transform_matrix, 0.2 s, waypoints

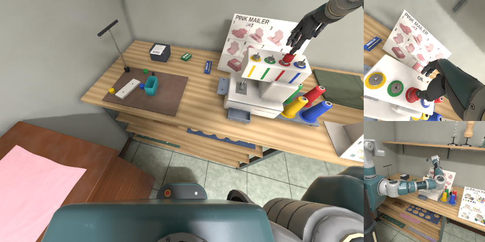R 601 -425 292, -1 1 -100, 93 -36 -1, 47, tips 16 15 125, 24 78 126, 6 78 126, -10 40 66, -21 39 59. Base. Head 0 59. Camera 120 -4 541, 52 0 -86, 0 -100 0
matrix: 0.360 0.933 -0.007 0.601 0.933 -0.360 0.008 -0.425 0.005 -0.009 -1.000 0.292; gripper: 0.047; thumb: 0.016 0.015 0.125; index: 0.024 0.078 0.126; middle: 0.006 0.078 0.126; ring: -0.010 0.040 0.066; little: -0.021 0.039 0.059
base: 0.000 0.000 0.000
head: -0.001 1.027

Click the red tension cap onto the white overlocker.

matrix: 0.359 0.933 0.008 0.594 0.933 -0.359 -0.002 -0.422 0.001 0.008 -1.000 0.301; gripper: 0.050; thumb: 0.016 0.013 0.125; little: -0.021 0.040 0.059
